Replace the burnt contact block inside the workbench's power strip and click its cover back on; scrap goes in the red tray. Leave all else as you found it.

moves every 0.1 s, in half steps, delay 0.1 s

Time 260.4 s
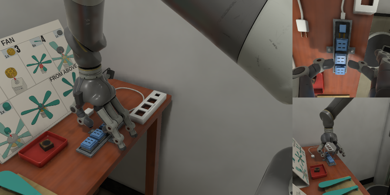C532 R471623405503600499588497453035t500469658i530606671m500528660r470605671e493490334

R519492520501500504500i500513490r500514490
R511500512500500502500i500508493r500510492
R503500503r500505495
Rt500501500i500502498
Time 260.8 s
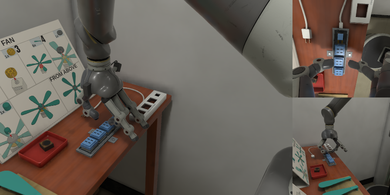C532 R474619409500600500588500453036t500469658i530623659m500528660r470622659e497487336

Ri500504496
Rt500500501
Rt500493508i500499500m500507507r500496504
Rt500476518i500491507m500526517r500486512
Rt500453520i500479514m500548519r500474518
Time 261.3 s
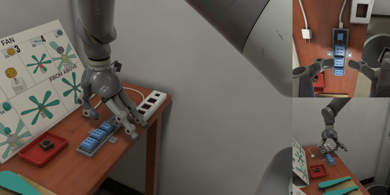C532 R474619409500600500588500453038t500468659i530621660m500529662r470623657e497487336

Rt500451513i500475514m500553511r500471518
Rt500459502i500481509m500537501r500478511
Rt500477496i500492502
Rm500505498
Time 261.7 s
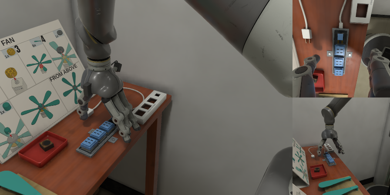C532 R474619409500600500588500453143t500418679i530592679m500585680r470595677e497487336

Rt500495498
R502500501t500503499i500497499m500496500r500495500
R509498510t500512500i500488500m500488500r500488500
R517496519i500488500m500488500r500488500
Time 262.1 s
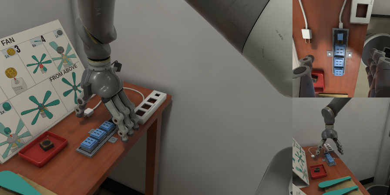C532 R475619409500600500588500453152t500409676i530590678m500589678r470589678e497487336

R528494532t500510500i500489500m500489500r500489500
R537494545500500502500t500507500i500489500m500489500r500489500
R545494551t500506500i500489500m500489500r500488500
R548496555t500506500i500489500m500489500r500489500
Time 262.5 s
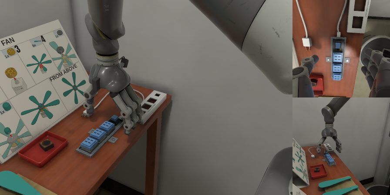C532 R480618416500600500588500453128t500422676i530575678m500574678r470574678e499488341

R550498556t500507500i500489500m500489500r500489500
R553500558t500507500i500489500m500489500r500488500
R553500558t500508499i500489500m500489500r500488500
R553500558t500509499i500488500m500489500r500488500
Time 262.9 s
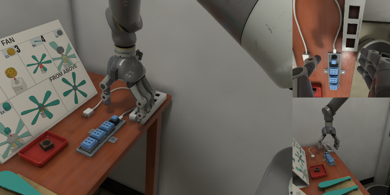C532 R491618428499600500588500453108t500429677i530561678m500560678r470560678e503490350

R553500558t500510500i500488500m500488500r500488500e529512543
R553500558t500510500i500490500m500495500r500495500e529514543
R547502551t500510500i500495500m500495500r500495500e523518538
R538506540t500511500i500497500m500497500e519516530
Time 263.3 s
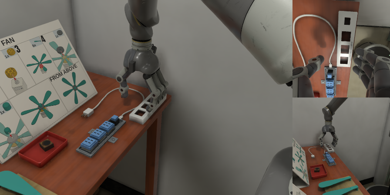C532 R503618441499600500588500453085t500439676i530548678m500548678r470547678e509493360

R524510525t500510500e511514520
R511512512t500500499m500499500e503512512
R503508503t500502500i500497500m500496500r500497500e501504504
Ri500499500m500499500r500499500
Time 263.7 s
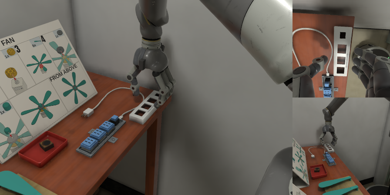C532 R509620447499600499588500453073t500449676i530545678m500545678r470545678e512497365

R500500500t500505500i500499500m500498500r500499500
Rt500503500i500501500m500501500r500501500
Ri500500499m500500499r500499500
Rt500504500i500498500m500498500r500498500
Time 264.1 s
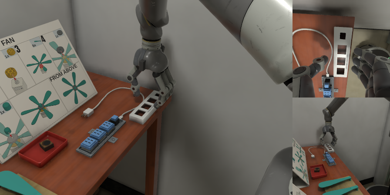C532 R509620447499600500588500453070t500451676i530544678m500544678r470544678e512497365

R500502500t500502500i500501500m500501500r500501500
R502510500t500502500i500501500m500501500r500501500
R503522497
R501526498
R500526500
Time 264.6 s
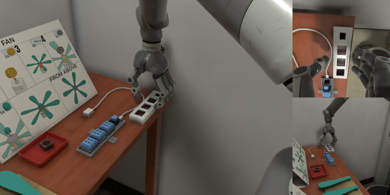C532 R509623447499600500588500453068t500453676i530544678m500544678r470544678e512498366

R500522500
R500520500
R500512500
hold
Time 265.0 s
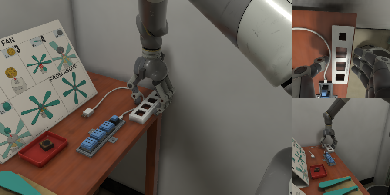C532 R509628447499600500588500453068t500453676i530544678m500544678r470544678e511501367

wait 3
Rt500505500i500495500m500495500r500495500
hold
Rt500505500i500495500m500495500r500495500
Rt500505500i500495500m500495500r500495500
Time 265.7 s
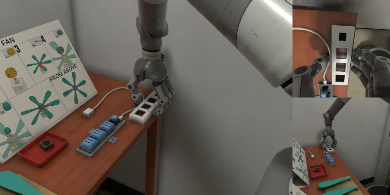C532 R509628447499600500588500453063t500455676i530542678m500542678r470541678e511501367

Rt500505500i500495500m500495500r500495500
Rt500505500i500495500m500495500r500495500
Rt500505500i500495500m500495500r500495500
Rt500501500i500495500m500495500r500494500
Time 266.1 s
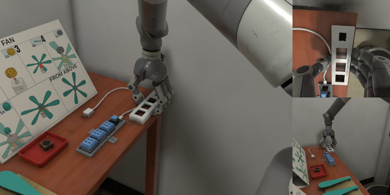C532 R509628447499600500588500453053t500460676i530536678m500536678r470536678e511501367

Rt500505499i500498500m500498500r500497500
Rt500517496i500492498m500492498r500492498
Rt500529491i500487496m500487496r500486496
Rt500532490i500484496m500484496r500484496
R502494500t500531490r500484496
R500480500
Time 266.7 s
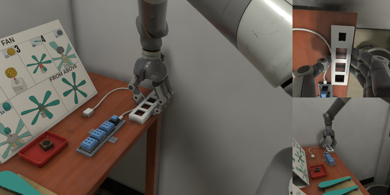C532 R509628447499600500588500453048t500462676i530534678m500534678r470533678e511501367

R494468491
R484460477500498500500
R470460462498498500500
R457466448498498500500
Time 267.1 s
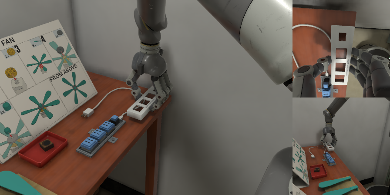C532 R507621444499600500588501453048t500462676i530534678m500534678r470533678e511496364

R444478435498498500500
R432488428
R425494425500500498500
R422496424500502498500
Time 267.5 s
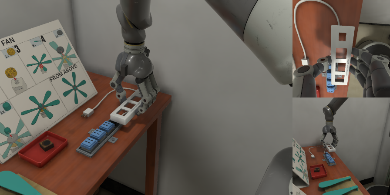C532 R493617429499600499589501454048t500463676i530534678m500534678r470533678e506489353

R422496424
R425498427500502498500
R438506438
R459514458e486502477
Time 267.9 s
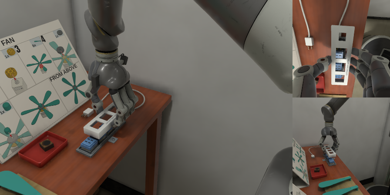C532 R477616413500600500588500453048t500463676i530534678m500534678r470533678e499487339

R481514480500500500500
hold
hold
hold
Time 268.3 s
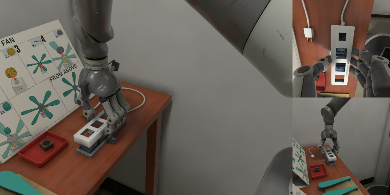C532 R473619409500600500588500453048t500463676i530534678m500534678r470533678e497487336

R500510502
R500520500
R500528500
R500528500
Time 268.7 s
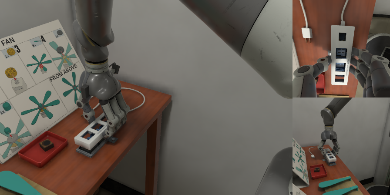C532 R473622409500600500588500453048t500463676i530534678m500534678r470533678e496489336

R500524500
R500518500
R500514500
R500514500
